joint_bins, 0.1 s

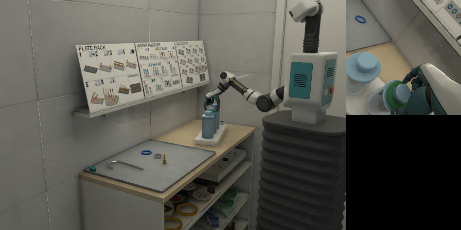R joints 46 3 74 21 -87 -29, 638 -195 192, 0 -1 -100, 84 54 0, 38, tips 15 11 125, 15 82 126, 6 45 64, -10 42 57, -22 41 52. Torso joints 425. Base. Camera -531 1515 654, 64 -73 -24, -75 -66 0

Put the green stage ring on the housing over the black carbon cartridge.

128 128 128 128 128 128 60 128 126 128 128 129 128 128 128 128 128 128 128 128 128 128 128 128 128 128
